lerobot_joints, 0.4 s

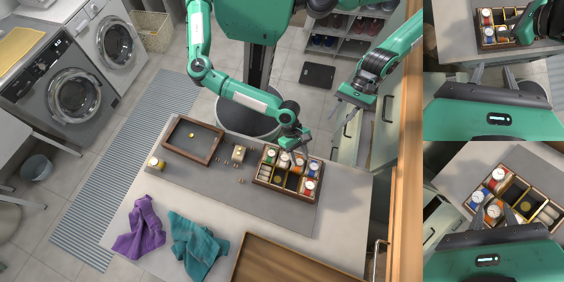R joints 73 -19 -90 63 -131 55 40, 582 366 97, 40 49 -77, 77 -63 0, 44. L joints 43 109 -57 137 -104 38 24, 426 438 197, 55 -16 -82, -28 -96 0, 43. Torso joints 594. Camera 945 240 884, -36 -27 -89, -39 91 -12
{"right_j1.pos": 72.6, "right_j2.pos": -18.8, "right_j3.pos": -90.2, "right_j4.pos": 63.0, "right_j5.pos": -131.4, "right_j6.pos": 54.8, "right_j7.pos": 39.7, "right_grip.pos": 40, "left_j1.pos": 43.1, "left_j2.pos": 109.5, "left_j3.pos": -57.1, "left_j4.pos": 136.6, "left_j5.pos": -103.6, "left_j6.pos": 38.1, "left_j7.pos": 23.9, "left_grip.pos": 39, "t1.pos": 594.3}

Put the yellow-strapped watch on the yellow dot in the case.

{"right_j1.pos": 75.0, "right_j2.pos": -10.8, "right_j3.pos": -89.7, "right_j4.pos": 72.8, "right_j5.pos": -134.6, "right_j6.pos": 60.8, "right_j7.pos": 50.3, "right_grip.pos": 45, "left_j1.pos": 43.1, "left_j2.pos": 109.5, "left_j3.pos": -57.1, "left_j4.pos": 136.6, "left_j5.pos": -103.6, "left_j6.pos": 38.1, "left_j7.pos": 23.9, "left_grip.pos": 39, "t1.pos": 594.4}
